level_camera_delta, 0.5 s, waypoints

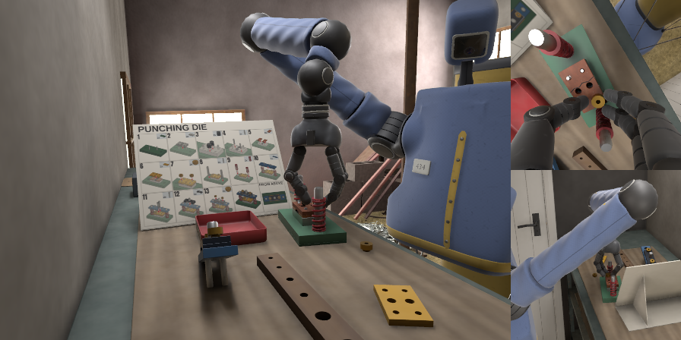R 132 186 780, 0 100 -1, 92 0 -40, 23, tips 0 -23 176, 15 22 178, -15 22 178. Camera 281, 0 15 99, 100 3 0

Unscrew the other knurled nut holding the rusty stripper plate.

R501502501501513499489t500504500i500494500m500494501
